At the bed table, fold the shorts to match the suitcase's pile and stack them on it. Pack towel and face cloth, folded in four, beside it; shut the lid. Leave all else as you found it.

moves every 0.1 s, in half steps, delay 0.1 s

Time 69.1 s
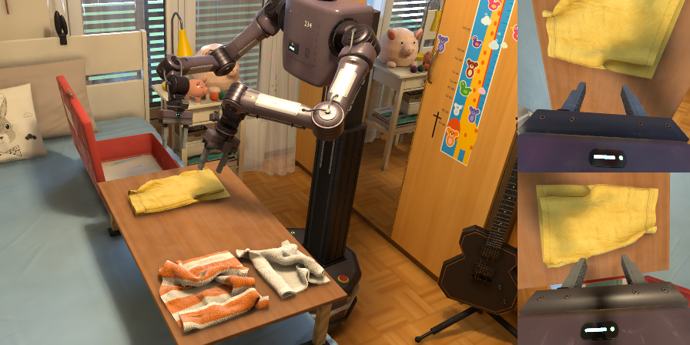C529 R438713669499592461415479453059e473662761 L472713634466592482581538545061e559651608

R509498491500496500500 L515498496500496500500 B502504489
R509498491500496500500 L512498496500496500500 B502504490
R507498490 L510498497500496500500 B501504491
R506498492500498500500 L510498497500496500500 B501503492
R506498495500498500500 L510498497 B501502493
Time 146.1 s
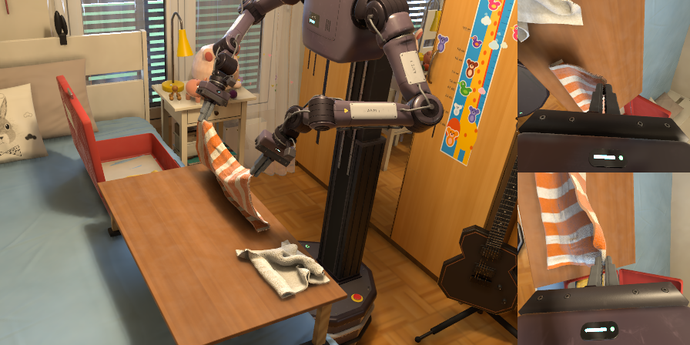C529 R460691676469579448427445460004e500617787 L506691591447585504415448492004e621635594

R452536474508502486500 L452536474508500486500
R456536476508500486500 L456536476508500486500
R459538478508500486500 L457536477506500487500
R459538478506500487500 L459536476506500487500
R459538476507500490500 L460538477506500487500
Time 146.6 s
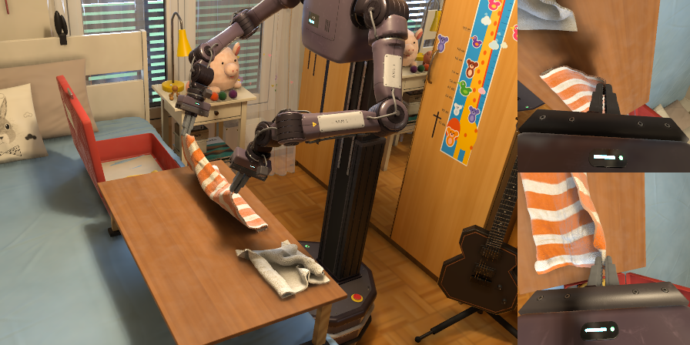C529 R447702669480586453420458456004e493627771 L493702584459591511409460489004e598639592

R456538476507500490500 L459538476505500489500
R457538477508500489500 L459540476505500489500
R459538478506500487500 L459538476505500489500
R461536479505502489500 L462534478507498490500
R464532482506502492500 L465532480506498492500
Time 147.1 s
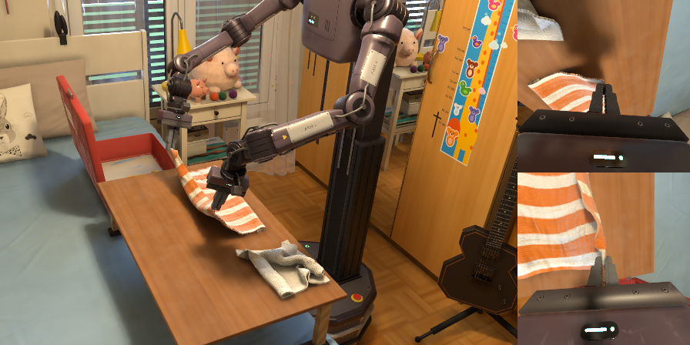C529 R433714661491591459416471454004e486629746 L479714577470594517405472487004e569633592

R476522488505500493500 L478524487503500492500
hold
R500498503 L504498501
hold
hold
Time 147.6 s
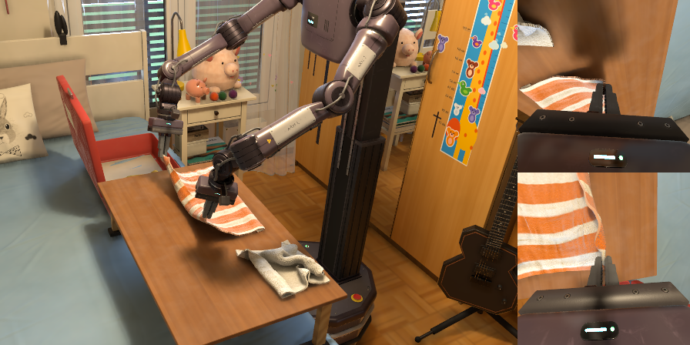C529 R430717659493592461415474454004e484628739 L475717575473595519404476487004e560628593

hold
hold
hold
R502498501
hold
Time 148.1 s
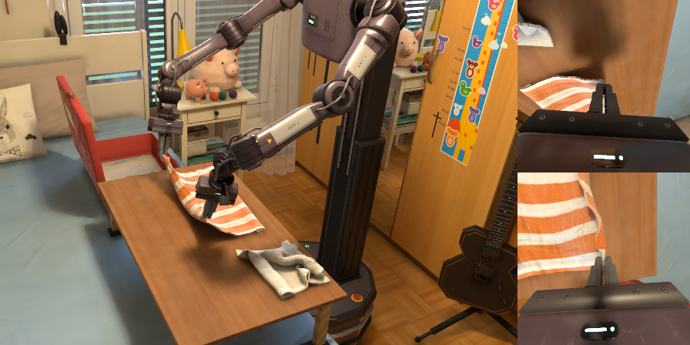C529 R429717659493592461415474454004e484628739 L475717575473595519404476486004e559628593

hold
hold
R517490517499500504500 L519490511497500505500
R533482533496500509500 L535480520493500510500
R543480540494500513500 L548480526494500513500
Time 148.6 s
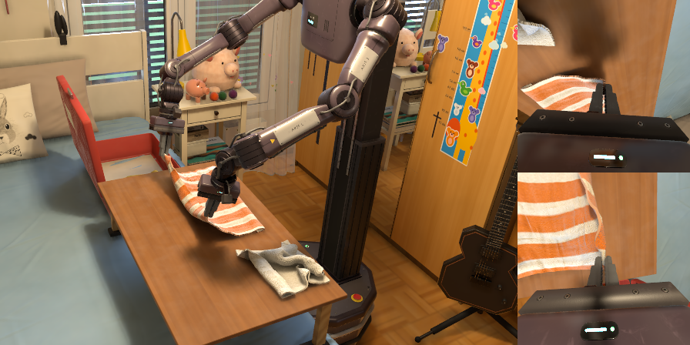C529 R432716662490591460416470454004e486630747 L479716576470594516405472487004e569633593

R545484537492500514500 L545482530492500514500
R541490532492500511500 L544492528494500513500e579520499
R539496528492500511500 L540496523494500513500e574512499
R541504524494500513500 L541504522494500513500
R544510524494500513500 L543510526494500513500
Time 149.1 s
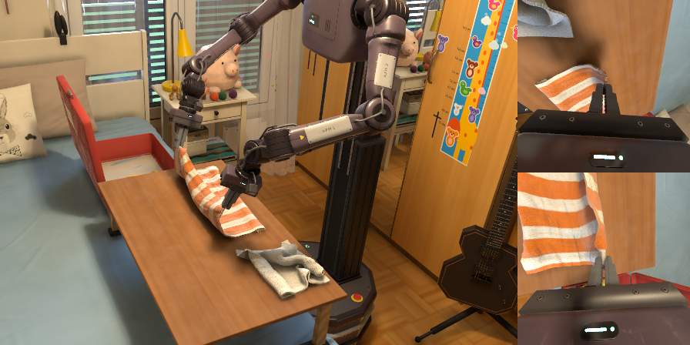C529 R443714670480587455420459456004e492630763 L489713583460591511409461489004e589639592

R546516525492500514500 L545516527492500514500
R548522526492500514500 L546520525492500514500
R544524524491500513500 L544524524494500513500
R538526522492500511500 L538528522494500513500
R537530521495500511500e519500518 L537532521495500511500
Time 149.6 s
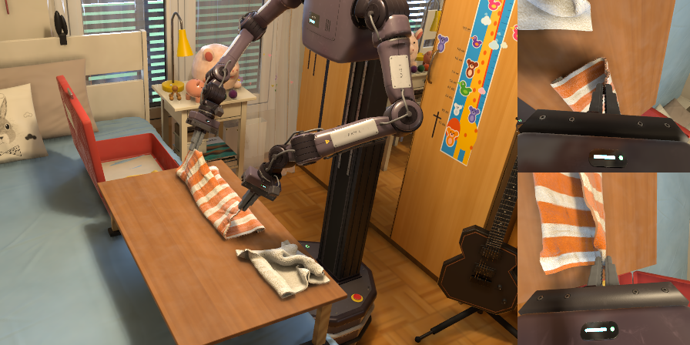C529 R455719677470581449426447459004e501630776 L501719589449586505414450492004e609640595

R535532520495500511500 L537534521496500509500
R535536520495500511500 L535536520494500508500
R535540520494500508500 L533538519494500508500
R532542518495500507500 L532540518496500509500
R527544517497500508500 L530544516e511504513
